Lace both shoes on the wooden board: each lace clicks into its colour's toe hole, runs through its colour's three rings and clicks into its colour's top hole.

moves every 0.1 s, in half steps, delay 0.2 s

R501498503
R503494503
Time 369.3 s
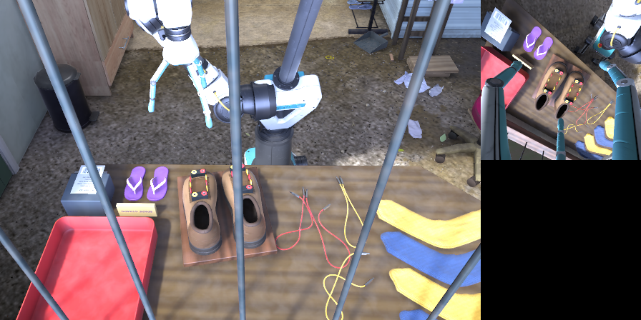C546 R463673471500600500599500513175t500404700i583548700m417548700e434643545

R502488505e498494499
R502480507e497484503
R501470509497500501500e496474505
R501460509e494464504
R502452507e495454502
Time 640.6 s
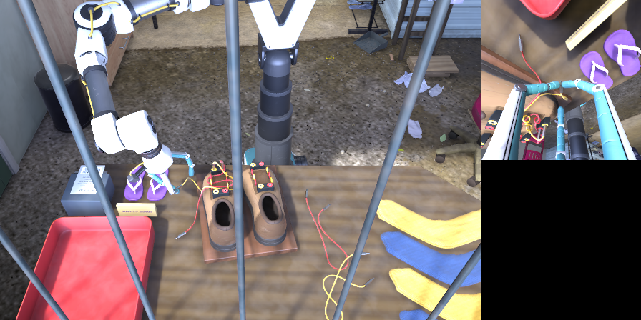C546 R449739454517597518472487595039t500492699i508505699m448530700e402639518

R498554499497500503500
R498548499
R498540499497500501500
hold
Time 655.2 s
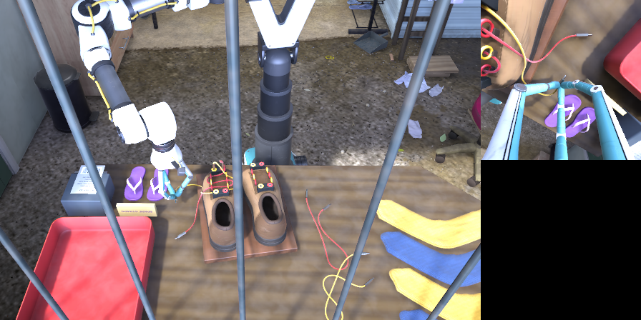C546 R447740453500600500401500489000t500491699i505503699m496503699e399637522

R529380468502512501500
R528380466500512500500e514468475
R528380466500514500500e515466473
R528378468500514500500e519464473
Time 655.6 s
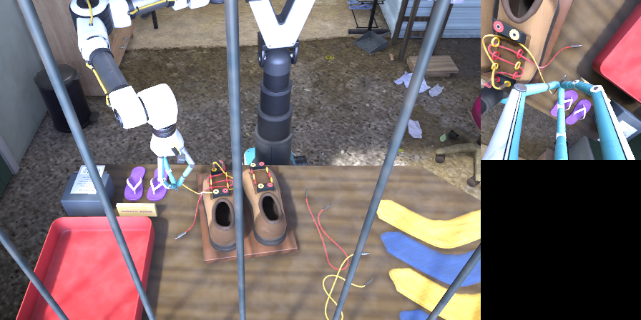C546 R451721448500600500400500495000t500491699i505503699m496503699e401632520

R528378466500514500500e523464468
R528378466499512502500
R528378466499512502500
R528378468499512502500
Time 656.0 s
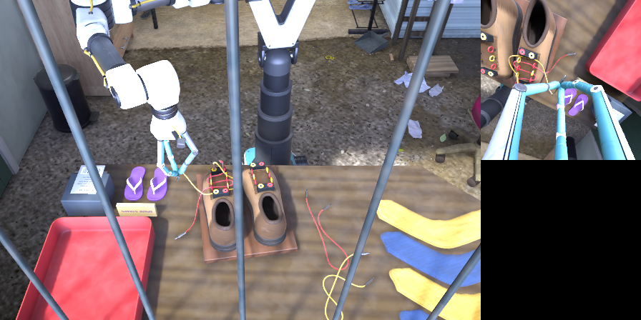C546 R455701441500600500400500503000t500491699i505503699m496503699e405626515

R529380468500512500500
R535384477500512500500
R542392486500514500500
R555404506500514500500e527458480
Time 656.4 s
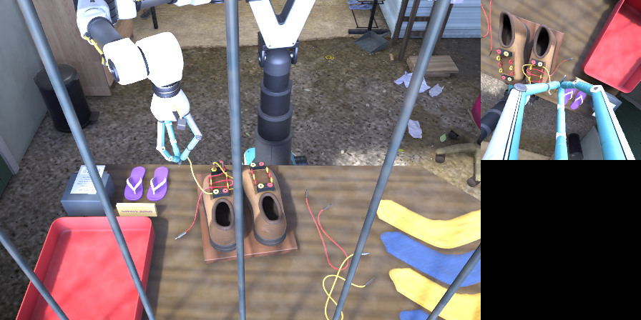C546 R460681436500600500401500510000t500491699i505503699m496503699e410619509

R567414526500514500500
R572420541499512502500
R572424552502512501500
R569422555500512500500
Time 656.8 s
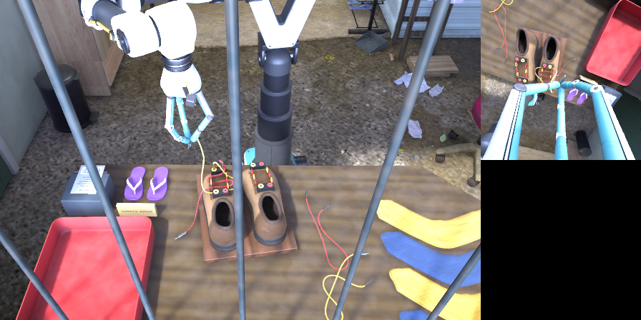C546 R470666438500600500402500518000t500491699i505503699m496503699e415612506

R564424561500512500500
R561426569500512500500
R559434581502514501500
R556448599502514501500
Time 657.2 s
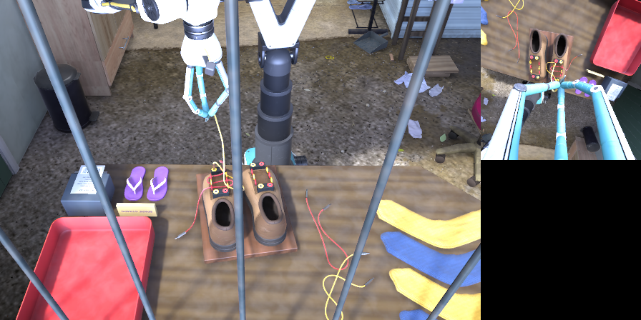C546 R481654448500600499403500525000t500491699i505503699m496503699e417607505

R552464615502514501500e488482521
R547476623500512500500e481486527
R541480621501510498500e481488527
R533486598503508499500
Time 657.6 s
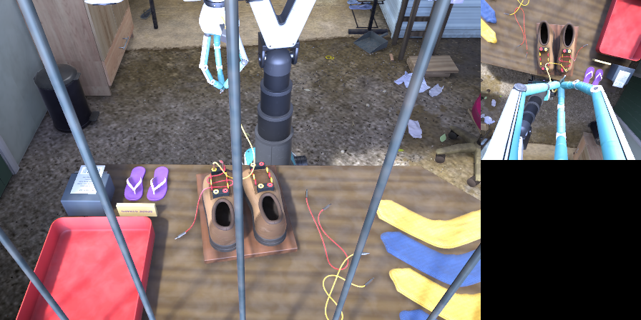C546 R489647465499600499405499533000t500491699i505503699m496503699e417603507

R525490570503506499500
R515494538
R508496518
hold
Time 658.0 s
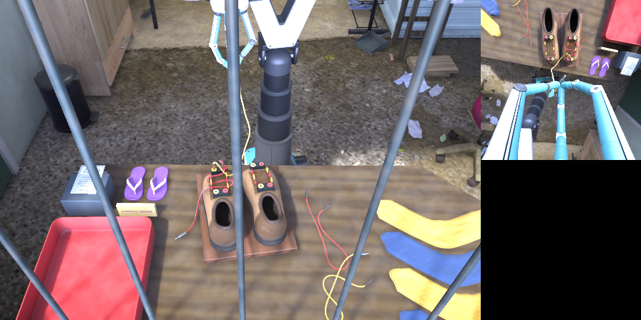C546 R493645479500600500407500536000t500491699i505503699m496503699e416601509

hold
hold
hold
hold
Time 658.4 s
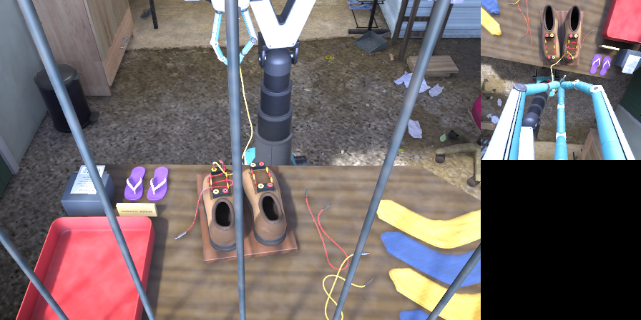C546 R493645479500600500407500536000t500491699i505503699m496503699e416601509

hold
hold
hold
hold
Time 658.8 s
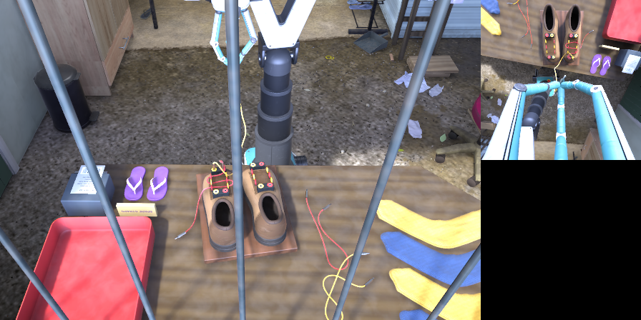C546 R493645479500600500407500536000t500491699i505503699m496503699e416601509

hold
hold
hold
R502512507500502500500
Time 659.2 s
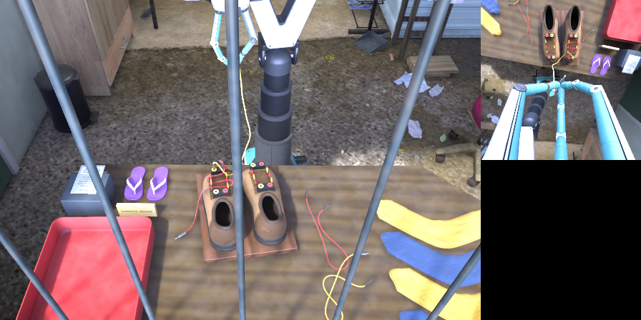C546 R493645479500600500407500536000t500491699i505503699m496503699e416601509

R502530511500504500500
R498562521500508500500
R497590529500512500500
R494614536500514500500
